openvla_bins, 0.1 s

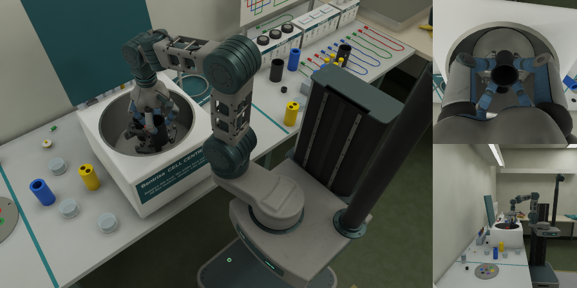R -191 -73 1080, 1 64 77, -100 -1 3, 51, tips 0 -36 156, 36 0 156, 0 34 156, -34 0 156. Base. Camera 1053, -1 -64 -77

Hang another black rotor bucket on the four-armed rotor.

128 129 129 128 128 128 58 128 128 128 128 128 128 128 128 128 128 128 128 128 128 128
